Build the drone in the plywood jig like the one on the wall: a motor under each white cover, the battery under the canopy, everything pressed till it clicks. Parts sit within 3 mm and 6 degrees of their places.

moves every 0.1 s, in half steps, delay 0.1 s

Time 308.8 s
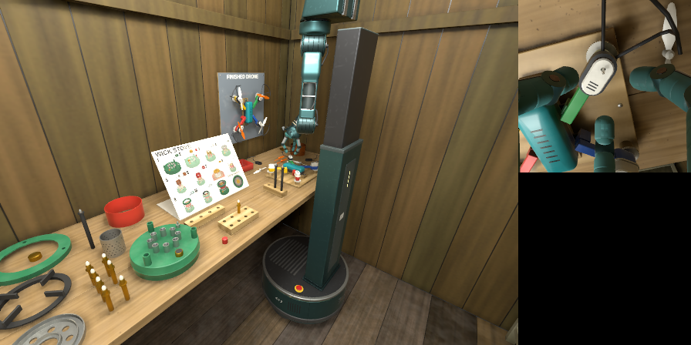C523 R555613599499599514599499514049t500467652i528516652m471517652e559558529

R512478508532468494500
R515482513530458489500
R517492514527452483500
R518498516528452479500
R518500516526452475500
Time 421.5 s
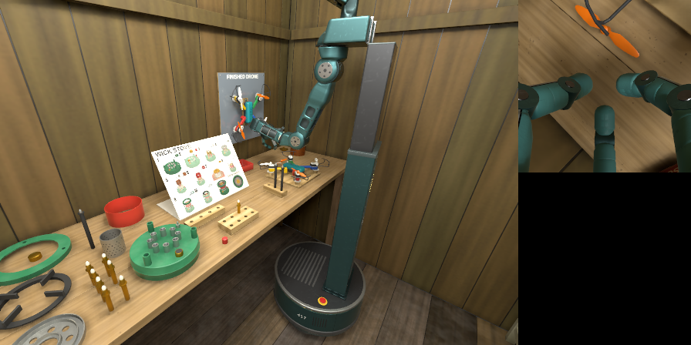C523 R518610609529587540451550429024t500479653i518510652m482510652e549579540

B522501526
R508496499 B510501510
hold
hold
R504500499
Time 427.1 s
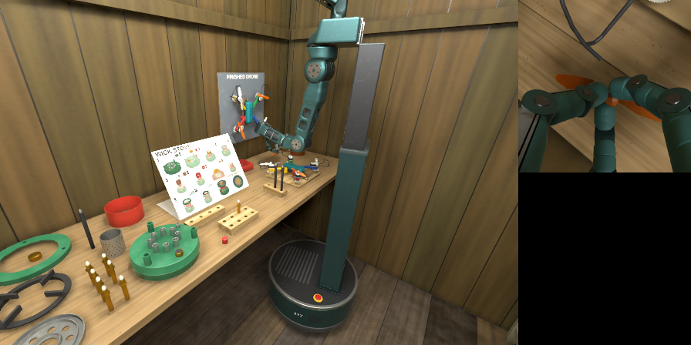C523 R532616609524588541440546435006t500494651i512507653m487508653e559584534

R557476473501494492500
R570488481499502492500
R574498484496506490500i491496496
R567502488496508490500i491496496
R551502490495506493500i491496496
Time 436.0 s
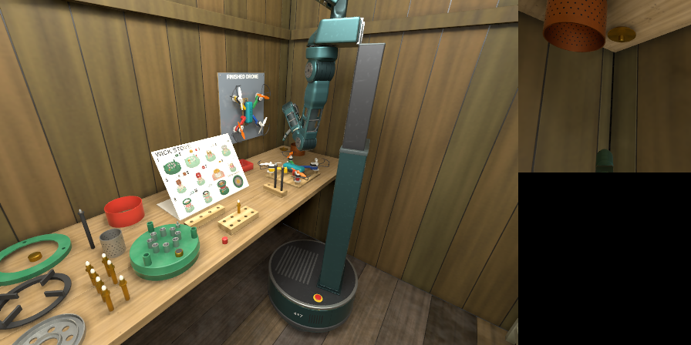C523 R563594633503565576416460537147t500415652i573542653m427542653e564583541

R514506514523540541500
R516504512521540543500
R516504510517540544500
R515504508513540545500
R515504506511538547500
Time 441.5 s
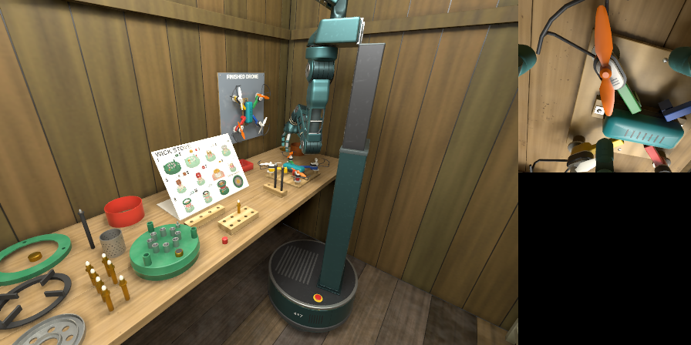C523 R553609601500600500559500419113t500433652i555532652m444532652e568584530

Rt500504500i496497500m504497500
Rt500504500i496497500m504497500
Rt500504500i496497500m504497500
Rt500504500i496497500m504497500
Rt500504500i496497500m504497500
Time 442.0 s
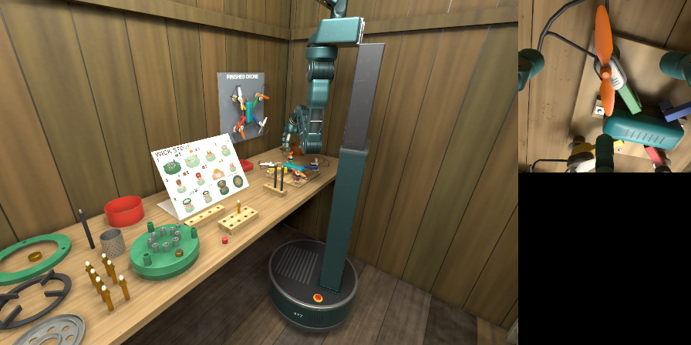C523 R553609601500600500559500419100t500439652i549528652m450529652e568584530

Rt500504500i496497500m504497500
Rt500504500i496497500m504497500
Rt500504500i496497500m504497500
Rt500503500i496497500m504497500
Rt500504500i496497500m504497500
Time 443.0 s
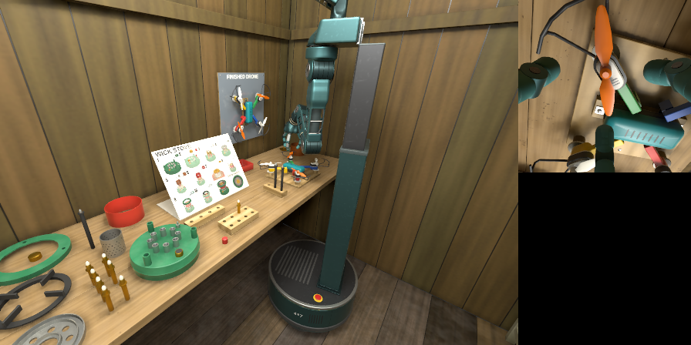C523 R553609601500600500559500419073t500452652i537522652m462522652e568584530

Rt500505500i496498500m504498500
Rt500505500i496497500m504497500
Rt500505500i496497500m504497500
Rt500505500i496497500m504497500
Rt500505500i496497500m504497500
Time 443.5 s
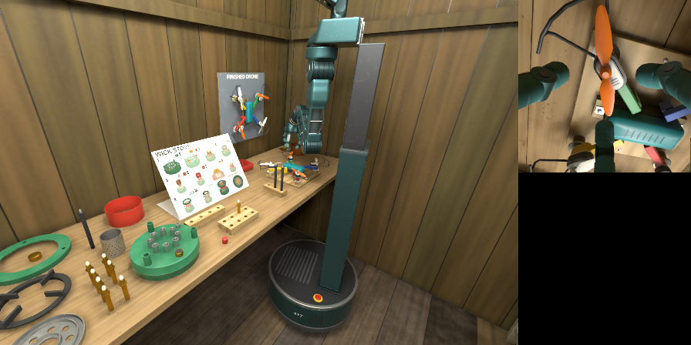C523 R553609601500600500559500419059t500460652i531518652m468519653e568584530

Rt500505500i496498500m504497500
Rt500505500i496498500m504497500
Rt500505500i496498500m504497500
Rt500505500i496498500m504497500
Rt500505500i496498500m504497500
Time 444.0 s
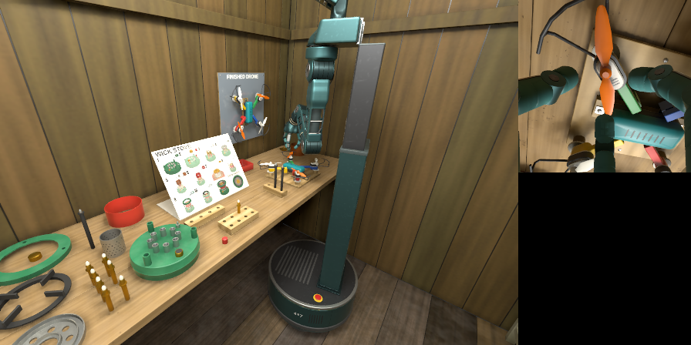C523 R553609601500600500559500419044t500468652i526515652m474515652e568584530

Rt500505500i496498500m504497500
Rt500505500i496498500m504497500
Rt500505500i496498500m504497500
Rt500505500i496498500m504497500
Rt500505500i496497500m504497500
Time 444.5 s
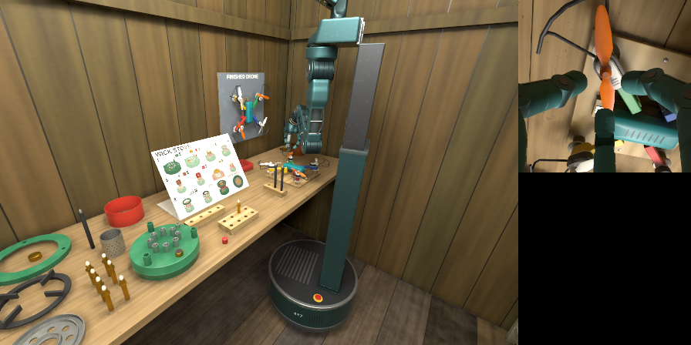C523 R553609601500600500559500419030t500476652i520512652m480511653e568584530

Rt500505500i496497500m504497500
Rt500505500i496497500m505497500
Rt500505500i495497500m505497500
Rt500505500i495497500m505497500
Rt500505500i495497500m505497500
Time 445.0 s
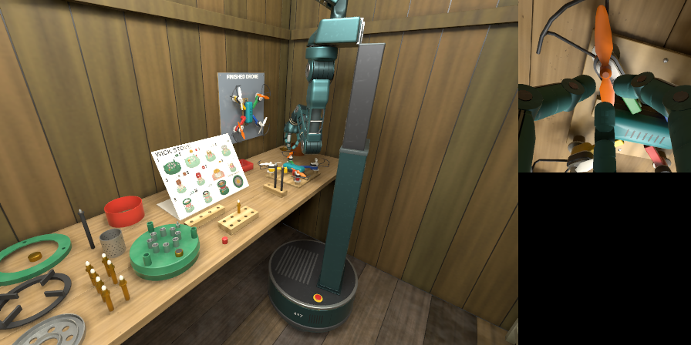C523 R553609601500600500559500419014t500484652i514508653m487508653e568584530

Rt500505500i495497500m505497500
Rt500505500i495497500m505497500
Rt500505500i495497500m505497500
Rt500505500i495497500m505497500
R500514500t500505500i496497499m504498499
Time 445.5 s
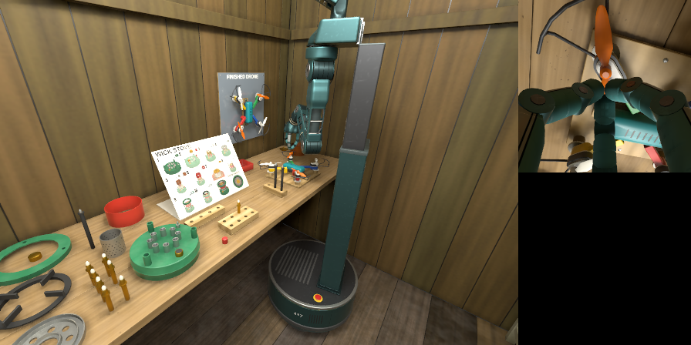C523 R553609601500600500559500419001t500491653i508504654m493504654e568584530

R502534500t500506497i491495495m509495495
R502538500t500505498i493496496m508496496
R502526500500500498500i493496496
R500518500
R500518500500500500500
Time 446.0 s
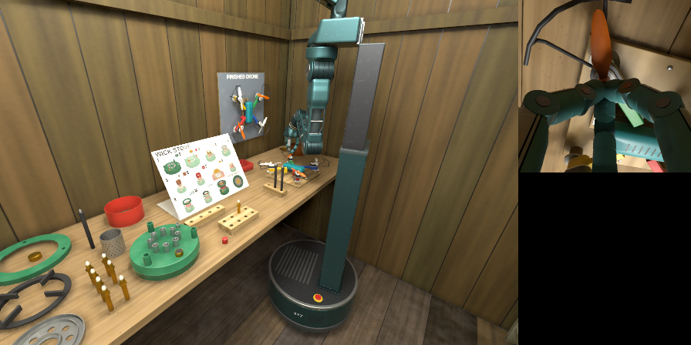C523 R553616601500600500559500419000t500492653i507504653m494504654e568584527

R500520500
R500526500t500506497i490494495m510494495
R500526502
Rm510494494
hold
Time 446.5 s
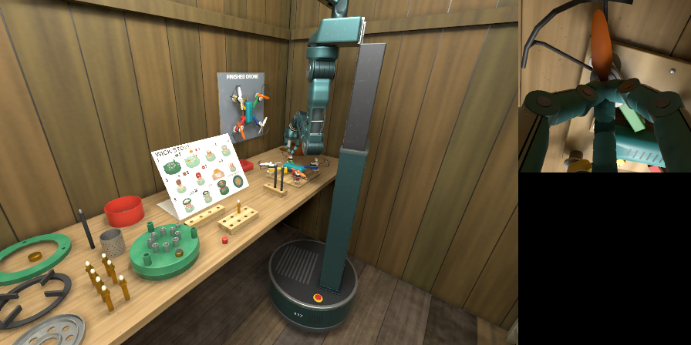C523 R553617601500600501559501419000t500493653i507504653m494504654e568584526

hold
R500530502
R500534500
R500536500
hold
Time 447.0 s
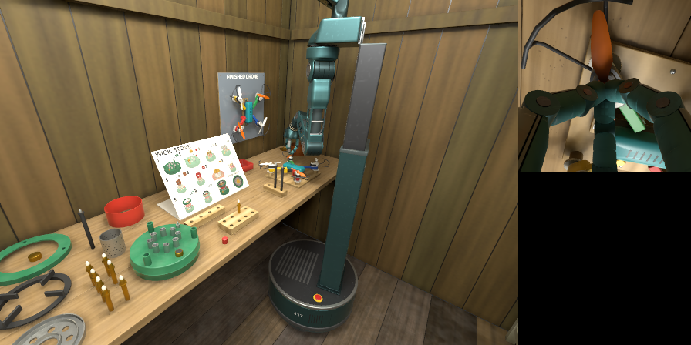C523 R553617601500600502558502419000t500493652i507504653m493504653e568584526

hold
R497504507500500500500
hold
R497506507500500500500
R499506506t500506497i489494494m512493494
Rt500505497i490494494m511494494
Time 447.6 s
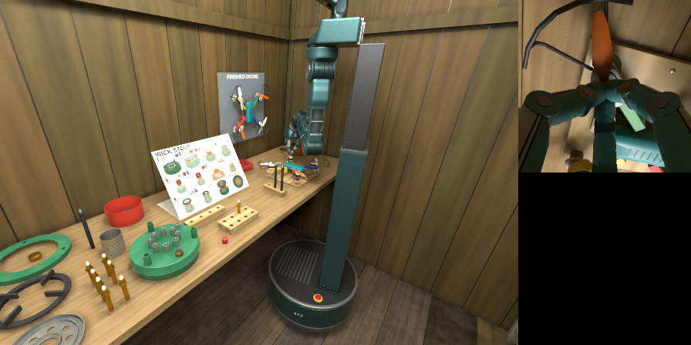C523 R553617601500600501558501419000t500493653i507504654m493504654e568584526

R499496506t500499500i497498498m504497498
R503478506t500469507i524514506m477513506
R518464501499504504500t500438505i555532503m445532503
R545462491496512511500t500436500i563536498m437537498
R570466481494518515500t500453493
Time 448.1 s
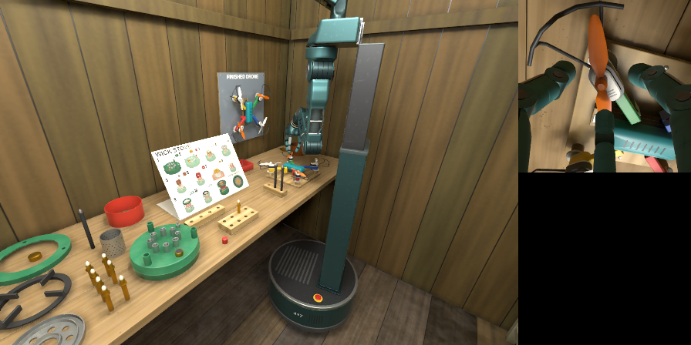C523 R557611601496600500555502416103t500438659i551529659m449529660e568584528

R585472477493522519500t500477493
R590480478493524519500
R584484483495524519500
R569486485494520515500
R555490487496516511500
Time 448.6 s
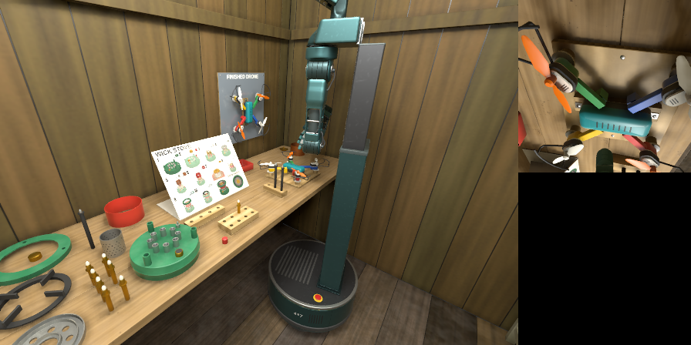C523 R579604596478597498535506407147t500415652i572542653m428542653e571584531

R537492490497512507500
hold
R502500500500500500500
hold
hold
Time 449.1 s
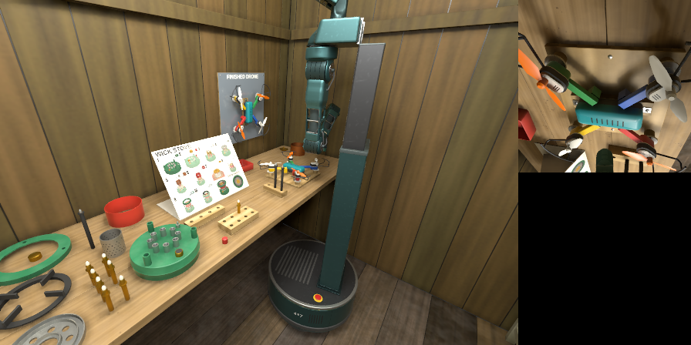C523 R584603594474597498530506405147t500415652i572542653m428542653e572584533

hold
hold
hold
hold
hold
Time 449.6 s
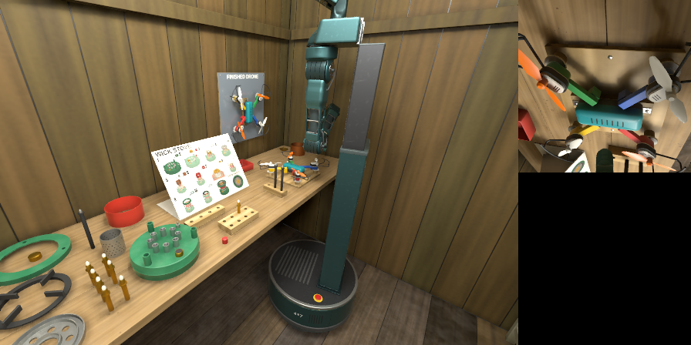C523 R584603594474597498531506405147t500415652i572542653m428542653e572584533

hold
hold
hold
hold
hold
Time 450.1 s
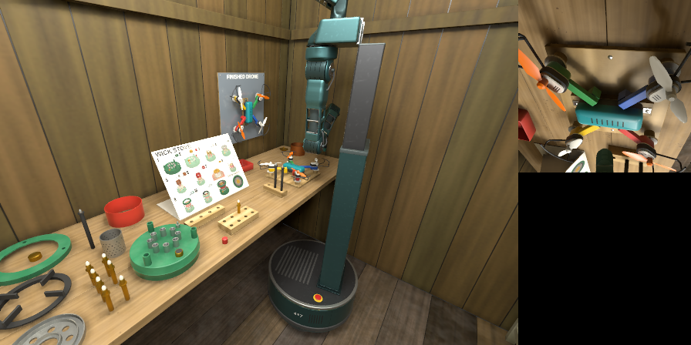C523 R584603595474597498531506405147t500415652i572542653m428542653e572584533

done
